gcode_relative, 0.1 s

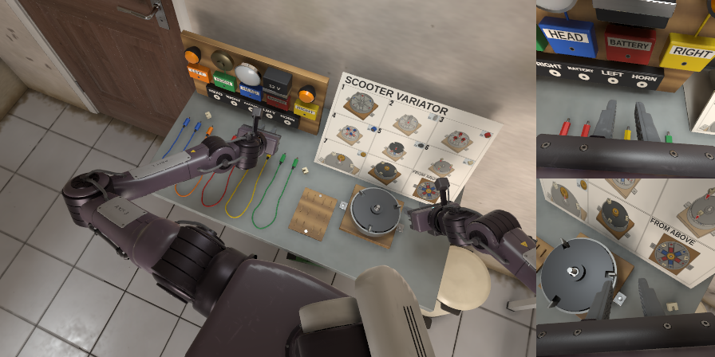R 524 -105 108, 38 36 -86, 70 -71 1, 34. L 536 359 117, 74 13 -66, 17 -99 0, 25. Base. Camera 28 48 1093, 35 22 -91, 50 -86 -1

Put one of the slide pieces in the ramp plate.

T1 G91 G1 X7.4 Y-16.5 Z-9.7 A-2.2 B2.3 C0.8 S34.5
